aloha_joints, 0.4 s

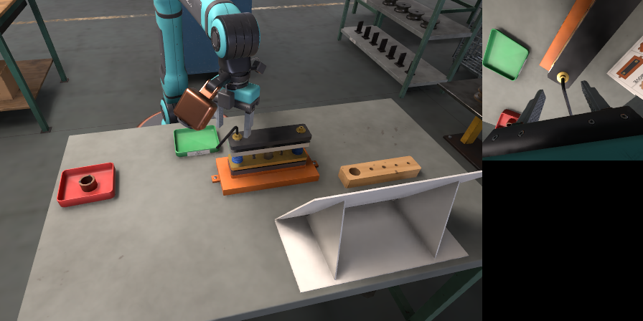R joints -29 7 87 -2 84 55, 651 321 189, 4 -2 -100, 43 90 0, 70. Camera 1274 381 668, -72 -5 -69, -8 100 1
[-0.510, 0.114, 1.521, -0.039, 1.474, 0.961, 0.63]

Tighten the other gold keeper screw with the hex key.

[-0.432, 0.056, 1.590, 0.001, 1.491, 0.696, 0.63]
